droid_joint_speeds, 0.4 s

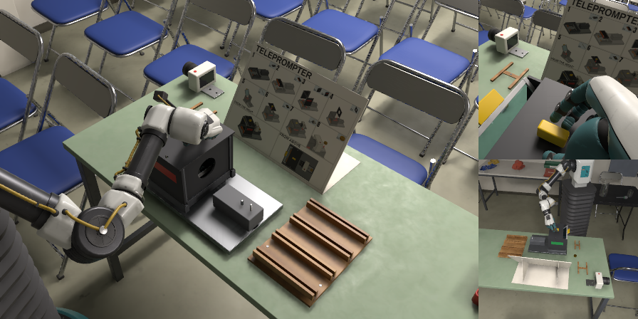R joints 8 49 99 57 -56 28, 517 -414 207, 17 43 -89, 97 -25 7, 33, tips 10 17 123, 20 66 126, 1 64 123, -9 40 59, -21 38 54. Torso joints 442. Base. Camera -348 -905 1067, 67 28 -69, 39 -92 0

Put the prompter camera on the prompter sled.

[0.00, 0.00, 0.00, 0.00, 0.00, 0.00, 0.62, 0.000, 0.023, 0.003, 0.004, 0.011, 0.000, 0.006, 0.014, 0.006, 0.000, 0.000, 0.000, 0.000, 0.000, 0.000, 0.000, 0.000, 0.000, 0.000]
